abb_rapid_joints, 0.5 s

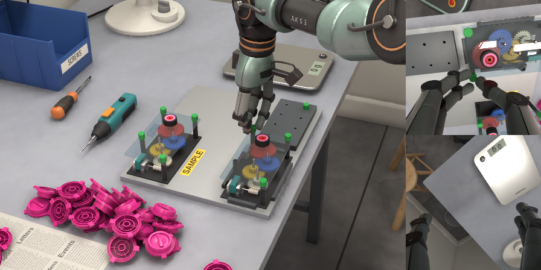R joints 57 -20 19 -11 -77 -70, 622 -18 216, 0 0 -100, 0 100 0, 126, tips 0 -75 146, 12 74 147, -12 74 147. L joints -15 19 96 15 -79 -63, 335 354 75, 2 6 -100, -41 91 4, 3, tips 0 12 145, 12 -11 147, -12 -6 146. Torso joints 889. Base. Camera -415 923 735, 69 -43 -59, -55 -83 -4
T_ROB_R: MoveAbsJ [56.8,-20.4,18.7,-11.3,-77.5,-70.2], vmax, fine, tool0;
T_ROB_R: g_MoveTo 126.1;
T_ROB_R: Set_thumb [0.0,-74.9,145.6];
T_ROB_R: Set_index [11.5,73.6,146.7];
T_ROB_R: Set_middle [-11.5,73.6,146.7];
T_ROB_L: MoveAbsJ [-15.2,19.0,96.4,15.1,-79.4,-63.4], vmax, fine, tool0;
T_ROB_L: g_MoveTo 2.8;
T_ROB_L: Set_thumb [0.0,11.7,145.4];
T_ROB_L: Set_index [11.5,-10.7,147.2];
T_ROB_L: Set_middle [-11.5,-5.7,145.9];
Set_torso [889.4];
Set_base [0.0,0.0,0.0];

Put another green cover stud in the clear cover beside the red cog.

T_ROB_L: g_MoveTo 12.4;
T_ROB_L: Set_thumb [0.0,15.6,145.5];
T_ROB_L: Set_index [11.5,-15.0,147.6];
T_ROB_L: Set_middle [-11.5,-10.9,145.8];
Set_base [0.1,0.0,0.0];
